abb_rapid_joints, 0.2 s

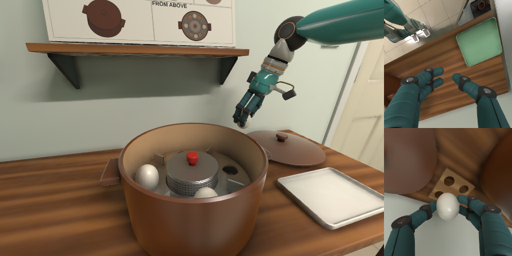R joints 75 63 -65 75 95 -67 -97, 596 -290 125, 23 25 -94, -55 83 9, 35, tips 0 -28 145, 12 25 147, -12 24 147. L joints 72 87 -55 117 -81 91 110, 389 322 208, 0 -1 -100, 47 88 -1, 16, tips 0 17 146, 12 -16 147, -12 -16 146. Torso joints 483. Base. Head -14 22. Camera 198 -23 276, 90 -23 -37, -24 -97 0
T_ROB_R: MoveAbsJ [74.8,63.4,-65.2,75.3,95.3,-66.6,-97.2], vmax, fine, tool0;
T_ROB_R: g_MoveTo 35.1;
T_ROB_R: Set_thumb [0.0,-28.1,145.5];
T_ROB_R: Set_index [11.5,24.6,146.8];
T_ROB_R: Set_middle [-11.5,23.6,147.0];
T_ROB_L: MoveAbsJ [72.0,86.7,-54.5,116.8,-81.0,90.7,110.2], vmax, fine, tool0;
T_ROB_L: g_MoveTo 15.7;
T_ROB_L: Set_thumb [0.0,17.0,145.5];
T_ROB_L: Set_index [11.5,-15.8,146.6];
T_ROB_L: Set_middle [-11.5,-15.8,146.4];
Set_torso [482.5];
Set_base [0.0,0.0,0.0];
Set_head [-14.1,21.9];

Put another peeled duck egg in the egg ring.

T_ROB_R: MoveAbsJ [78.3,67.1,-66.2,88.8,90.9,-67.6,-75.6], vmax, fine, tool0;
T_ROB_R: g_MoveTo 20.1;
T_ROB_R: Set_thumb [0.0,-21.4,143.9];
T_ROB_R: Set_index [11.5,20.6,145.8];
T_ROB_R: Set_middle [-11.5,18.2,146.1];
T_ROB_L: MoveAbsJ [72.0,86.7,-54.5,116.7,-81.1,90.7,110.2], vmax, fine, tool0;
T_ROB_L: Set_thumb [0.0,16.6,145.8];
T_ROB_L: Set_index [11.5,-15.9,146.6];
T_ROB_L: Set_middle [-11.5,-15.4,146.4];
Set_base [-0.1,-0.1,0.0];
Set_head [-14.0,21.9];
